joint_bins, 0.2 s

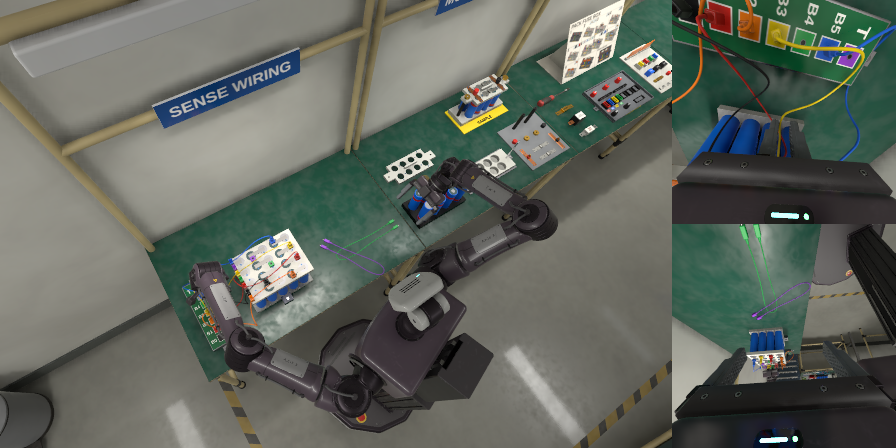R joints 32 147 -62 122 -19 67 46, 269 -419 285, 23 63 -74, -94 34 0, 110. L joints 98 19 -125 50 -60 39 27, 641 181 99, -2 -26 -97, 98 -18 3, 15. Torso joints 673. Base. Camera 140 320 1560, 21 -37 -91, -79 -61 7

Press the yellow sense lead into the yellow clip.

128 128 128 128 128 128 128 255 128 128 128 128 128 128 128 37 128 128 128 128
